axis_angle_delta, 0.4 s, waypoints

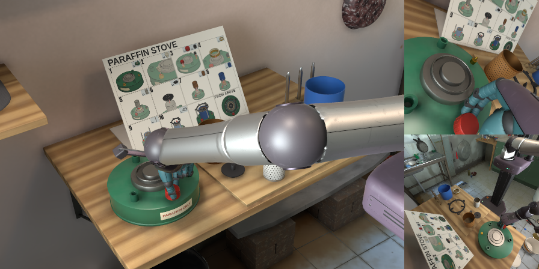R 542 365 87, 2 0 -100, 79 -61 1, 25, tips 7 21 123, 27 59 125, 8 63 125, -10 43 56, -22 42 51. Base. Camera -318 747 868, 73 -40 -56, -51 -86 -4

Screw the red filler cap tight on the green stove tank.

position: 0.0 0.1 0.0; rotation: -0.61 0.47 0.64 0.3; gripper: 2.8; thumb: 0.0 -0.3 0.0; index: 0.1 0.2 0.0; middle: 0.2 0.2 0.0; ring: 0.0 0.0 0.0; little: 0.0 0.0 0.0
base: 0.0 0.0 0.0
